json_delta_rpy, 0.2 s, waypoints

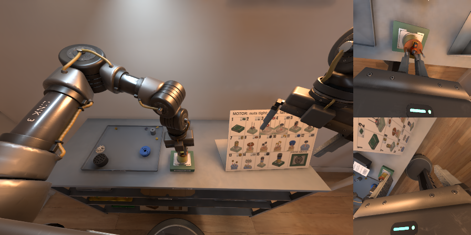R 359 -267 340, 0 0 -100, -64 -77 0, 110. L 416 14 122, 1 -15 -99, 9 -98 16, 16. Base. Camera 133 9 589, 73 8 -67, 11 -99 0

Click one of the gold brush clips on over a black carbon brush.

{"right": {"position": {"x": -0.1, "y": 0.1, "z": -0.7}}, "left": {"position": {"x": -0.4, "y": -4.2, "z": -3.2}, "rotation": {"roll": 8.7, "pitch": 0.7, "yaw": 0.4}, "grip": 0.00}}
